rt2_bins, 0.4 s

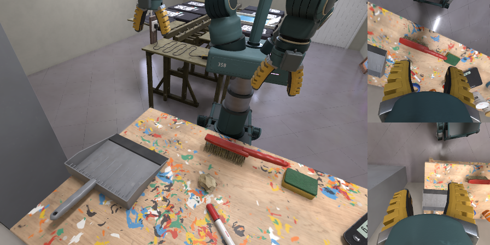R 394 -357 1135, 0 0 -100, 0 100 0, 65. L 537 33 1083, 0 0 -100, -2 100 0, 63. Camera 1030 -90 1323, -75 -16 -64, -26 96 7

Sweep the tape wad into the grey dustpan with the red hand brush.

0 181 110 101 125 116 119 130 137 134 108 115 136 181 80
